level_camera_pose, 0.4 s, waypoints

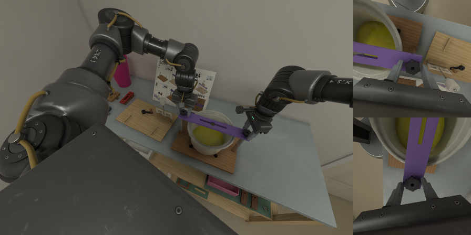R 327 504 322, 0 100 0, 1 0 100, 47. L 37 507 450, 0 100 0, -91 0 41, 47. Base. Head 37 51. Camera 720, 0 78 63, 100 0 0
R582626331500600500501500600047 L509627362500600500409500541047 B500500500 E500500

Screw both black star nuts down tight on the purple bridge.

R582626331500600500434500575047 L509627362500600500411500454047
